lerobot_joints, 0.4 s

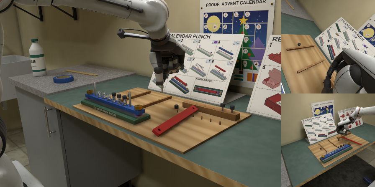R joints 19 8 98 22 59 -82, 651 -71 976, 7 2 -100, 88 47 7, 2, tips 24 49 154, 26 81 156, 9 64 89, -15 61 79, -31 59 72. Torso joints 363. Base. Camera -57 -750 1229, 63 72 -28, 74 -67 -5
{"j1.pos": 18.9, "j2.pos": 7.7, "j3.pos": 97.7, "j4.pos": 22.3, "j5.pos": 59.0, "j6.pos": -81.7, "grip.pos": 1, "thumb_x.pos": 24.2, "thumb_y.pos": 49.4, "thumb_z.pos": 154.0, "index_x.pos": 25.8, "index_y.pos": 81.3, "index_z.pos": 156.2, "middle_x.pos": 9.3, "middle_y.pos": 64.0, "middle_z.pos": 89.1, "ring_x.pos": -14.5, "ring_y.pos": 60.9, "ring_z.pos": 79.2, "little_x.pos": -31.2, "little_y.pos": 59.2, "little_z.pos": 71.8, "t1.pos": 362.7, "forward.pos": 0.0, "left.pos": 0.0, "turn_left.pos": 0.0}

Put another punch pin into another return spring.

{"j1.pos": 11.2, "j2.pos": -3.6, "j3.pos": 108.9, "j4.pos": 20.5, "j5.pos": 54.4, "j6.pos": -72.1, "grip.pos": 0, "thumb_x.pos": 25.1, "thumb_y.pos": 55.5, "thumb_z.pos": 151.8, "index_x.pos": 26.7, "index_y.pos": 75.7, "index_z.pos": 154.0, "middle_x.pos": 9.3, "middle_y.pos": 64.0, "middle_z.pos": 89.0, "ring_x.pos": -14.9, "ring_y.pos": 61.4, "ring_z.pos": 78.9, "little_x.pos": -30.5, "little_y.pos": 59.2, "little_z.pos": 71.8, "t1.pos": 362.6, "forward.pos": -0.1, "left.pos": 0.0, "turn_left.pos": 0.0}
